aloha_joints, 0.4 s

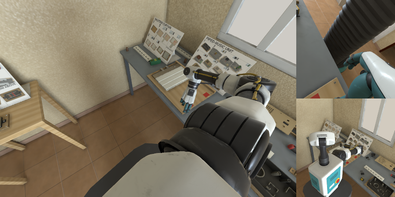R joints -21 69 81 102 -88 -130, 187 -534 866, 1 -1 -100, -41 91 -2, 78, tips 15 0 124, 23 93 126, 6 93 126, -10 40 66, -21 39 59. Torso joints 449. Base. Head -42 54. Camera 44 -56 1542, 44 -39 -81, -67 -74 0
[-0.360, 1.213, 1.411, 1.783, -1.544, -2.276, 0.81, 0.015, 0.000, 0.124, 0.023, 0.093, 0.126, 0.006, 0.093, 0.126, -0.010, 0.040, 0.066, -0.021, 0.039, 0.059, 0.449, 0.000, 0.000, 0.000, -0.732, 0.944]

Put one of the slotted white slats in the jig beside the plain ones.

[-0.380, 1.216, 1.432, 1.766, -1.570, -2.329, 0.81, 0.015, 0.000, 0.124, 0.023, 0.094, 0.126, 0.006, 0.094, 0.126, -0.010, 0.040, 0.066, -0.021, 0.039, 0.059, 0.449, 0.000, 0.000, 0.000, -0.731, 0.944]
